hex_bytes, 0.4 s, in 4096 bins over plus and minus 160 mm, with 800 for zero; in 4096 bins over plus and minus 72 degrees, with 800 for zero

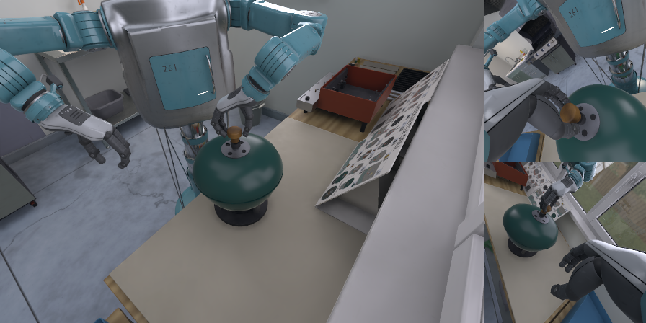R -308 350 395, 0 100 1, 98 0 -17, 39, tips 15 20 125, 24 73 125, 6 74 125. L -39 386 529, 1 100 0, 98 -1 -20, 41, tips 15 -19 125, 24 -76 126, 6 -75 125. Base. Camera 1492, -4 68 73, 100 5 0

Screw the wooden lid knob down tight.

8008008008008008009948008008008008008008008008008298058097FB7F7354806800800800800800800800800800800800800
